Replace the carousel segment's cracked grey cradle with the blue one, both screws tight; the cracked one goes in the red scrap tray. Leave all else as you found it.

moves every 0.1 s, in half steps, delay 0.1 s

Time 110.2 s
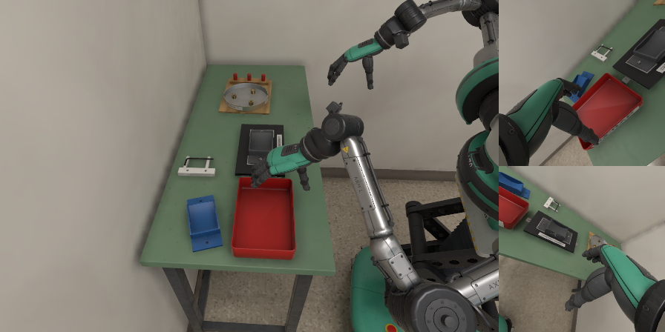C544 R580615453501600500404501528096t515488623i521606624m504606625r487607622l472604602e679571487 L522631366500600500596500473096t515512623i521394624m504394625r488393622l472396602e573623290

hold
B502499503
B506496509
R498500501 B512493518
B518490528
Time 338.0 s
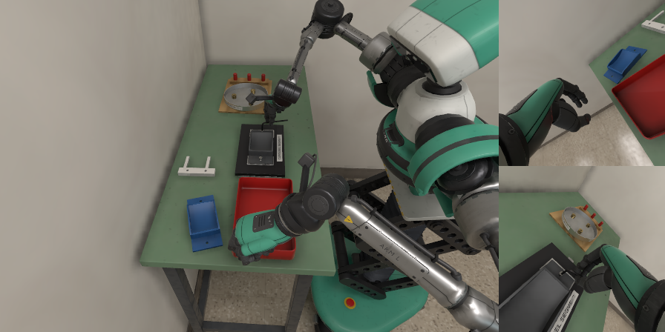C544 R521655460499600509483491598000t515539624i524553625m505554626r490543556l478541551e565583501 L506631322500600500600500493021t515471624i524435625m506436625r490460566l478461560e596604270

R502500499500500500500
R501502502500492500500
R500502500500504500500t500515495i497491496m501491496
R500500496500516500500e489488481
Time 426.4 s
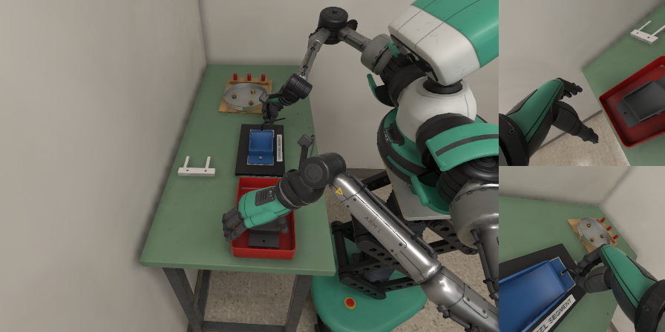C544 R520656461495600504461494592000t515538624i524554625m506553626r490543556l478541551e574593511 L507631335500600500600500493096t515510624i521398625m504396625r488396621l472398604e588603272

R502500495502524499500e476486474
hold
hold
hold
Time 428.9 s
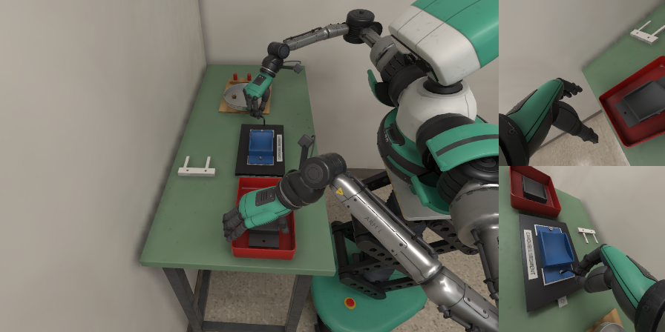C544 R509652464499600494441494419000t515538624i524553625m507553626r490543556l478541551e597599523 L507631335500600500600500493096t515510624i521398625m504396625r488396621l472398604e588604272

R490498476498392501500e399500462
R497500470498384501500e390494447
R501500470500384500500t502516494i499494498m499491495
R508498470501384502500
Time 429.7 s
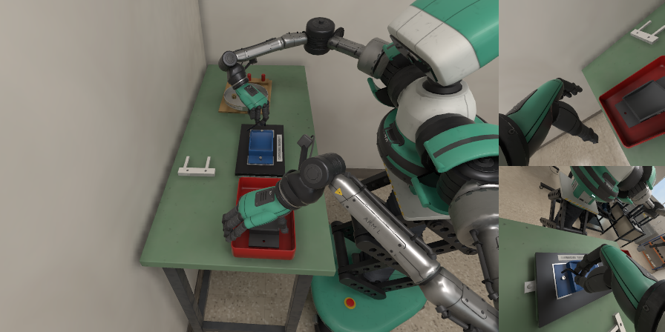C544 R511652455507600497582492443000t516538624i524554625m507553626r490543556l478541551e562598501 L506631335500600500600500493096t515510624i521398625m504396625r488396621l472398604e588604272

R518498496504434500500e478492468
R509498500503464501500e490494485
R503500501502488499500
hold
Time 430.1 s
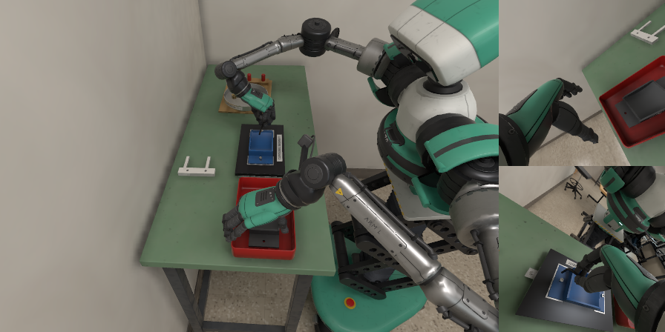C544 R514651453507600500598493481000t516538624i524554625m507553626r490543556l478541551e557596494 L507631335500600500600500493096t515510624i521398625m504396625r488396621l472398604e588604272

hold
hold
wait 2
R493510495492500502500
R487520491486500503500
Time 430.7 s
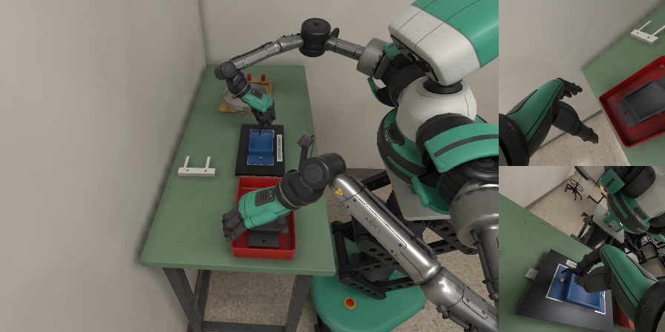C544 R514652453508600501598493481000t516538624i524554625m507553626r490543556l478541551e556596494 L507631335500600500600500493096t515510624i521398625m504396625r488396621l472398604e588604272

R488518493488500503500
R493508495493500503500
R498502496496500502500
hold
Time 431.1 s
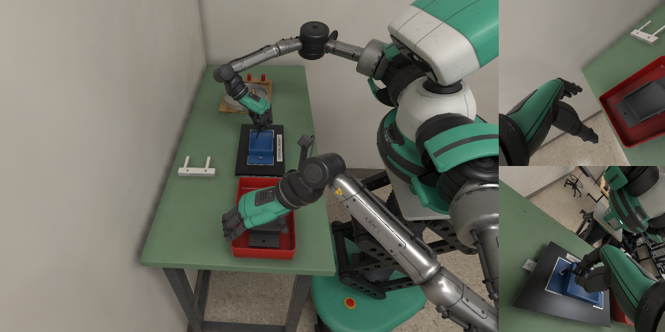C544 R512655452506600493598493482000t516538624i524554625m507553626r490543556l478541551e556598493 L506631335500600500600500493096t515510624i521398625m504396625r488396621l472398604e588604272

hold
hold
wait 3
R500500500
R501502497
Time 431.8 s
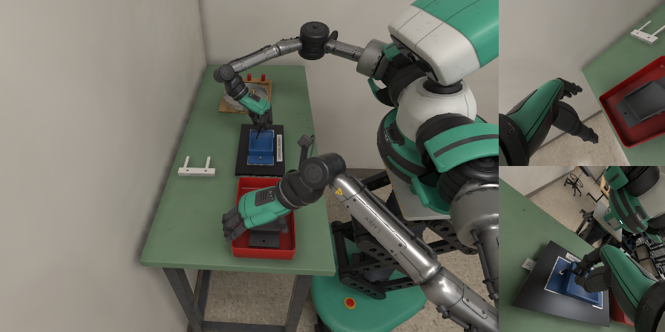C544 R512655451505600493598493482000t516538624i524554625m507553626r490543556l478541551e556598494 L507631335500600500600500493096t515510624i521398625m504396625r488396621l472398604e588604272

hold
R501502497
R502502499500494500500
R502502499500490500500
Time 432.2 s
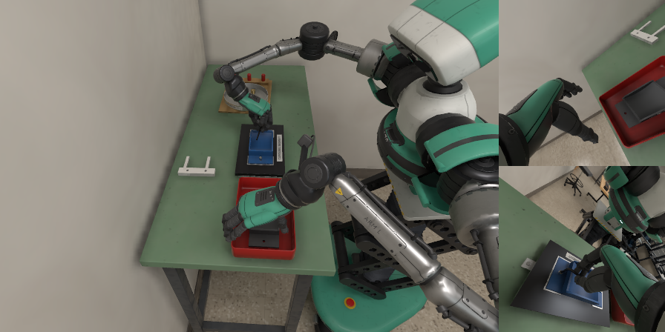C544 R512655451505600493598493482000t516538624i524554625m507553626r490543556l478541551e556599493 L507631335500600500600500493096t515510624i521398625m504396625r488396621l472398604e588604272

R500502500500500500500
R500502500500508500500
R503502501500496500500
R504500500498484501500
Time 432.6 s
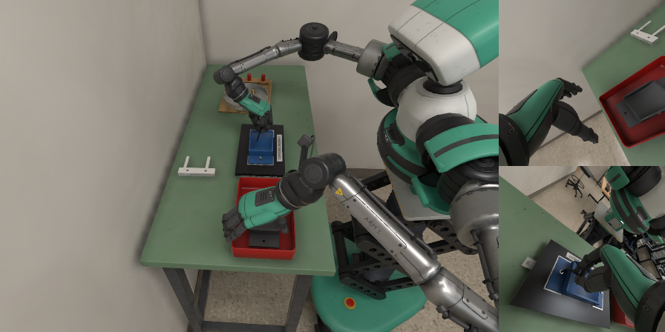C544 R512656451506600493598493483000t516538624i524554625m507553626r490543556l478541551e556599493 L507631335500600500600500493096t515510624i521398625m504396625r488396621l472398604e588604272

R500500500500498500500
R497500499499518498500e502496504
R500500500499506498500
R503500501500486500500
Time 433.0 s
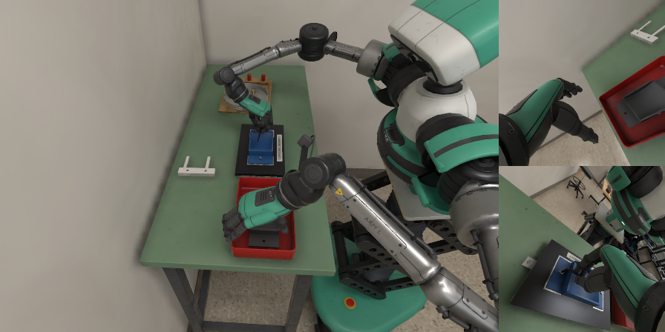C544 R512656451506600492598493482000t516538624i524554625m507553626r490543556l478541551e556599493 L507631335500600500600500493096t515510624i521398625m504396625r488396621l472398604e588604272

R502500499500492500500
R498500501500512500500
R495498503500524500500
R495498503498526501500
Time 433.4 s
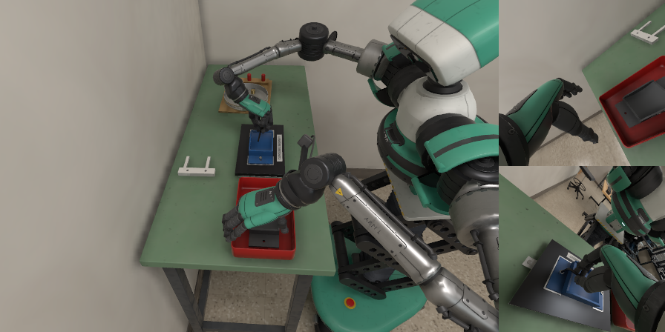C544 R512656451506600493598493484000t516538624i524554625m507553626r490543556l478541551e555599493 L507631335500600500600500493096t515510624i521398625m504396625r488396621l472398604e588604272

R496500502498516501500
R500500500500506500500
hold
hold
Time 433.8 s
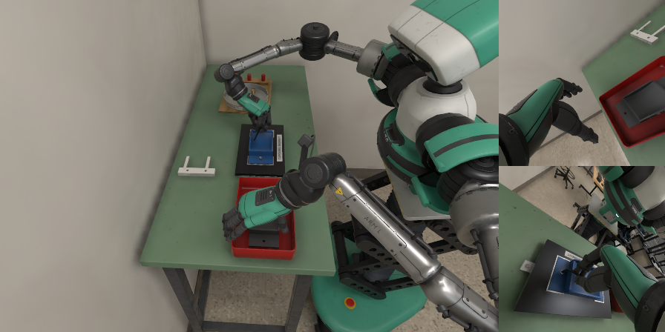C544 R511656451505600492596493472000t516538624i524554625m507553626r490543556l478541551e557599495 L507631335500600500600500493096t515510624i521398625m504396625r488396621l472398604e588604272

hold
R496498502500518500500m498490494
R491498504502542499500e514498520
R486500509502566499500e528498535
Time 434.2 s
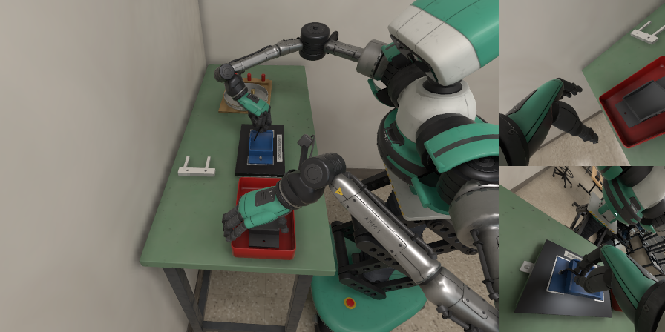C544 R511656451505600492594493467000t516538624i524554625m507553626r490543556l478541551e557600496 L507631335500600500600500493096t515510624i521398625m504396625r488396621l472398604e588604272

R485500514502582499500e539500548
R486498518501592497500e552498557
R489498519499594498500
R493498521499594498500
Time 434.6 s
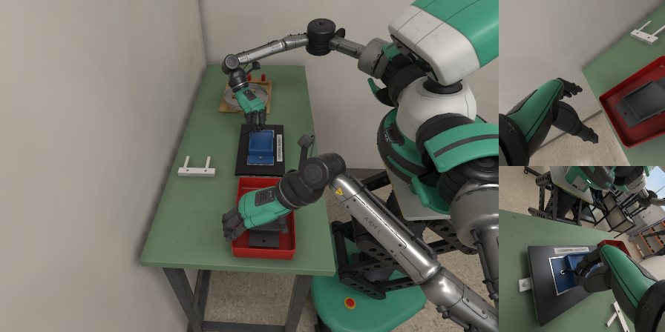C544 R508656454501600493561493421000t515538624i524553625m507553625r490543556l478541551e565599505 L507631335500600500600500493096t515510624i521398625m504396625r488396621l472398604e588604272

R496500524498594496500
R499498525498594496500e583496553
R503500525499592498500e587494547
R509500522499592498500e585500539
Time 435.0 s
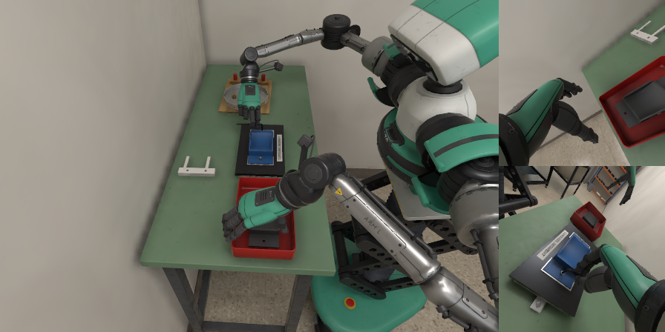C544 R506656459498600493496493400000t515538624i524554625m507553625r490543556l478541551e581599517 L507631335500600500600500493096t515510624i521398625m504396625r488396621l472398604e588604272

R512500521498592496500
R516500519497588499500t502516495m499491496
R516500515498584501500
R518500509500580500500
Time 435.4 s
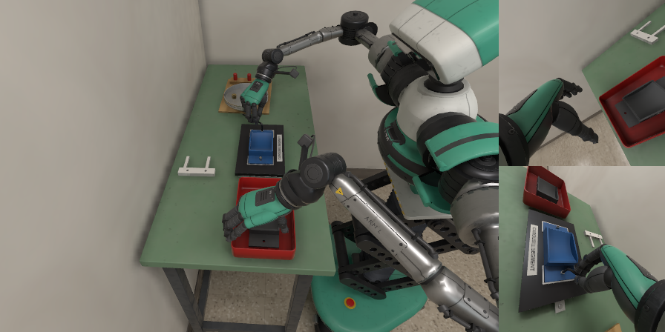C544 R508657464496600495434493425000t515538624i524554625m507553625r490543556l478541551e598600524 L507631335500600500600500493096t515510624i521398625m504396625r488396621l472398604e588603272

R519500506500578500500
R521500506500580500500
R521500503500586500500
R521500498500592500500e462484494
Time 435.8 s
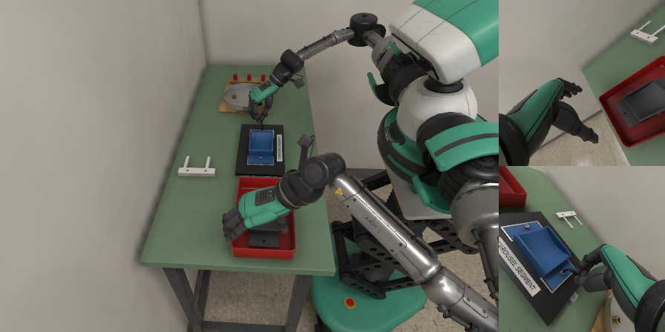C544 R512657466494600497403493475000t516538625i524554625m507553626r490543556l478541551e606602525 L507631335500600500600500493096t515510624i521398625m504396625r488396621l472398604e588603272

R522500494502594499500e431472482
R521500492502594499500e411466472
R518500487502594499500e392462457
R516500483502594499500e386464444
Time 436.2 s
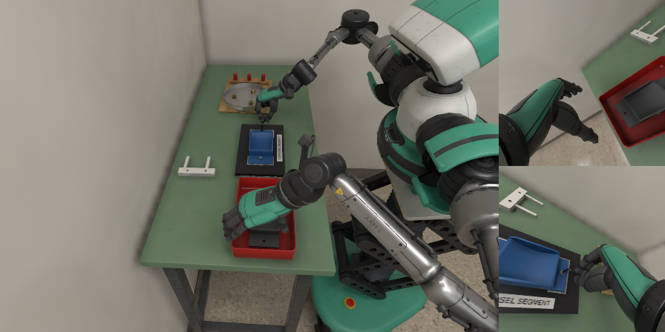C544 R517657465494600501409494542000t516538625i524554625m507553626r490543556l478541551e594597522 L507631335500600500600500493096t515510624i521398625m504396625r488396621l472398604e588604272

R515500481501594497500e389476432
R512500479501586497500e404482431
R506500481503568496500e431474440 Le500496500
R503498488504546498500e457470457
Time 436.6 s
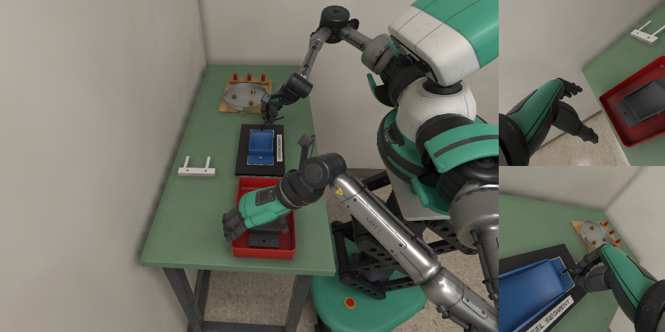C544 R520656462496600505456494589000t515538625i524554625m507553626r490543556l478541551e573592510 L507631335500600500600500493096t515510624i521398625m504396625r488396621l472398604e588604272

R502498495502522499500e479480475
hold
hold
R498498501500500500500
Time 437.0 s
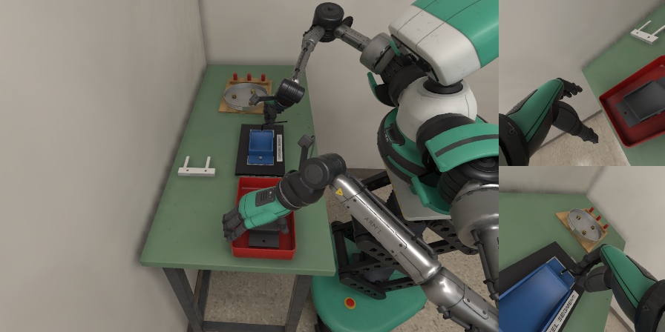C544 R521656460498600507475493597000t516538625i524554625m507553626r490543556l478541551e567588504 L507631335500600500600500493096t515510624i521398625m504396625r488396621l472398604e588604272

hold
hold
hold
R501498502
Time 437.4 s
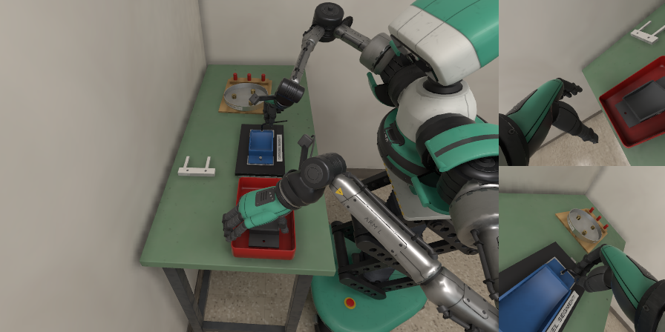C544 R520656460498600507475493597000t516538625i524554625m507553626r490543556l478541551e567588504 L507631335500600500600500493096t515510624i521398625m504396625r488396621l472398604e588604272

R501496502
R500492500e501490497
R500490500e501482493
R500488500e505476497
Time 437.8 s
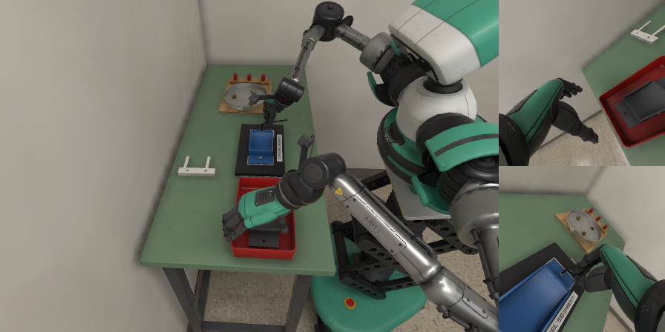C544 R520655461498600507475493597000t516538625i524554625m507553626r490543556l478541551e567587504 L506631335500600500600500493096t515510624i521398625m504396625r488396621l472398604e588603272

R500490504500482500500e515488508
R496490511500460500500e536494529
R494490519501430502500e567510556 Le501498502
R490496525500402500500
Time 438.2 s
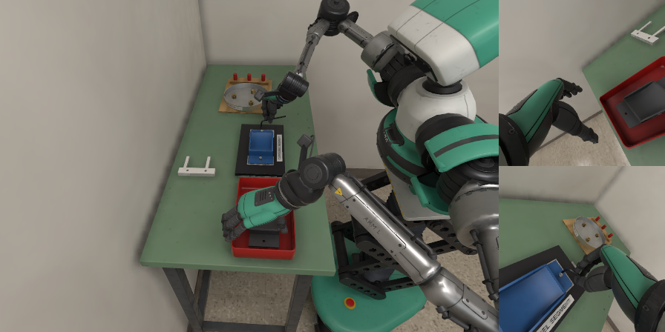C544 R520653462497600506456493589000t516538625i524554625m507553626r490543556l478541551e571583507 L506632335500600500600500493096t515510624i521398625m504396625r488396621l472398604e588604272

R484490526501388502500
R481494520501384502500
R479494512499390503500
R478494509499400503500
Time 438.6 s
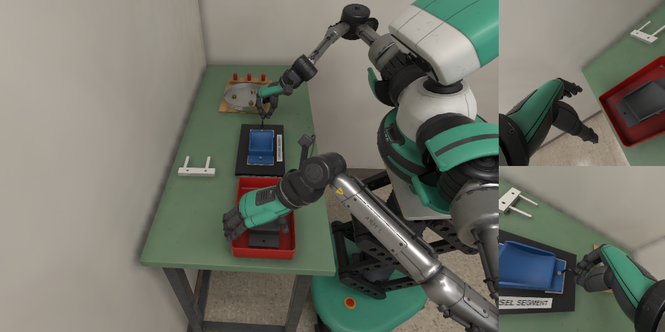C544 R516652466495600502404495529000t516538625i524554625m507553626r490543556l478541551e595594522 L507631335500600500600500493096t515510624i521398625m504396625r488396621l472398604e588604272

R478494504499408503500
R479496499499414503500
R480498496499418503500
R480498496498418501500
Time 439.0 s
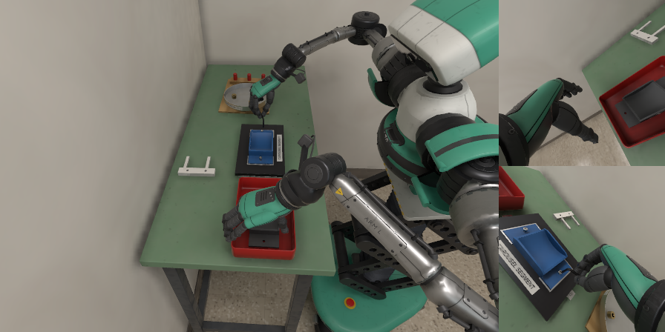C544 R512652466495600498407495463000t516538625i524554625m507553626r490543556l478541551e606601525 L507631335500600500600500493096t515510624i521398625m504396625r488396621l472398604e588604272

R482498491498418501500
R485496487496418502500
R487498482498408501500t502517493i498494498
R489498477498394501500
